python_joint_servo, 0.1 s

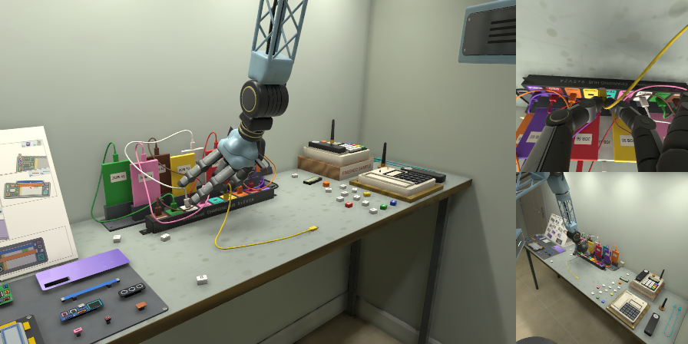R joints -56 65 -4 100 25 -16 -94, 556 581 907, 42 29 -86, -57 82 0, 1, tips 0 -10 176, 30 126 156, 0 14 179, -30 126 156. Torso joints 769. Base. Camera -398 589 1231, 95 -9 -29, -9 -100 0
arm.servo_j([-0.985, 1.137, -0.078, 1.754, 0.431, -0.278, -1.648])
arm.gripper.move(0.001)
arm.move_thumb(0.000, -0.010, 0.176)
arm.move_index(0.030, 0.126, 0.156)
arm.move_middle(0.000, 0.014, 0.179)
arm.move_ring(-0.030, 0.126, 0.156)
torso.move(0.769)
base.move(0.000, 0.000, 0.000)

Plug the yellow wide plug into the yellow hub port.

arm.servo_j([-0.996, 1.108, -0.105, 1.738, 0.446, -0.138, -1.657])
arm.gripper.move(0.000)
arm.move_thumb(0.000, -0.011, 0.173)
arm.move_middle(0.000, 0.005, 0.176)
arm.move_ring(-0.030, 0.126, 0.155)
